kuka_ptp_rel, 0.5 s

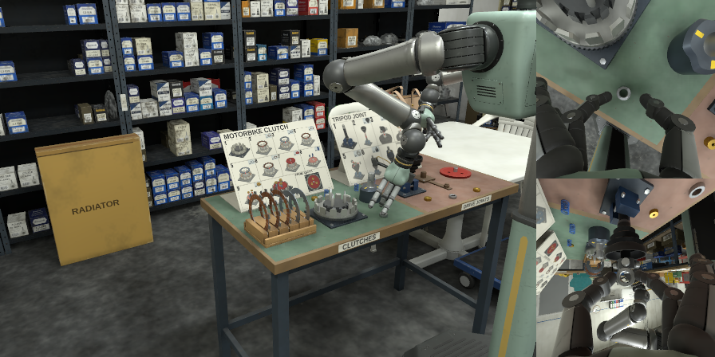R joints 71 38 -90 80 -65 41 -78, 471 -74 197, -41 70 -58, -86 -51 -1, 25, tips 0 -22 145, 23 91 138, 0 20 147, -23 96 135. L joints 78 29 -134 130 -70 -54 -45, 315 220 62, 30 15 -94, 51 -86 2, 40, tips 0 30 145, 23 -102 129, 0 -28 146, -23 -100 131. Torso joints 862. Base. Camera -724 1240 678, 82 -45 -35, -49 -87 -3

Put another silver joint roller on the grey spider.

R: PTP_REL {A1 -1.83, A2 -1.17, A3 -0.62, A4 -1.13, A5 1.58, A6 -1.03, A7 -0.60}
R: GRIP(10.4)
L: PTP_REL {A1 -5.30, A2 3.39, A3 2.93, A4 -3.64, A5 2.84, A6 -2.93, A7 -7.83}
L: GRIP(40.1)
SET_torso({t1 -1.2})
